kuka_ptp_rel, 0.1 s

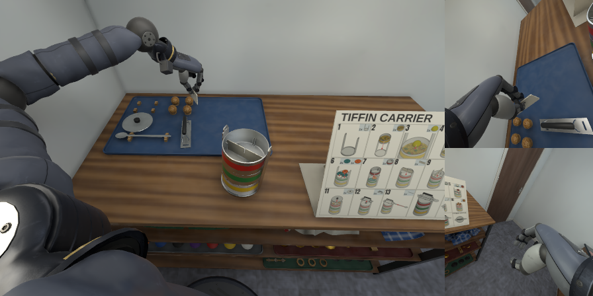R joints -43 48 113 129 86 -101 21, 208 -550 323, 35 -1 -94, 80 -52 30, 26, tips 15 26 124, 24 67 125, 6 67 125, -10 40 66, -21 39 59. L joints 99 77 -94 97 93 -55 -16, 566 410 188, 13 13 -98, -84 54 -4, 0, tips 15 -41 124, 24 -52 126, 6 -52 125, -10 -42 56, -22 -42 51. Torso joints 624. Head 30 49. Camera 118 39 543, 57 33 -75, 50 -87 0

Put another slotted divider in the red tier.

L: PTP_REL {A1 0.09, A2 -0.57, A3 1.07, A4 1.08, A5 2.08, A6 -0.97, A7 -2.39}
